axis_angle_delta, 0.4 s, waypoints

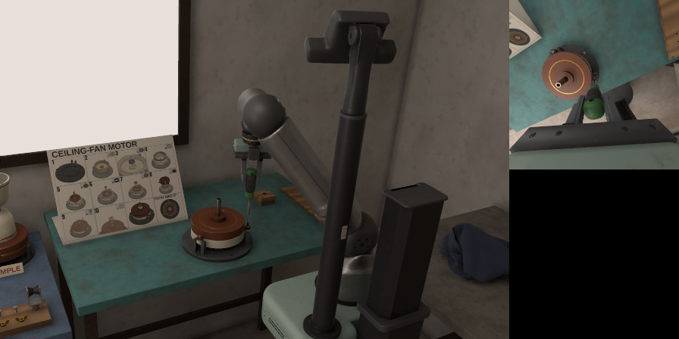R 471 67 1041, 0 1 -100, -36 -93 0, 32. Camera -845 798 1748, 79 -45 -41, -47 -88 6

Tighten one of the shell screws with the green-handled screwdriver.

position: -0.1 -0.1 -0.3; rotation: -0.01 0.00 -1.00 55.5; gripper: 0.0
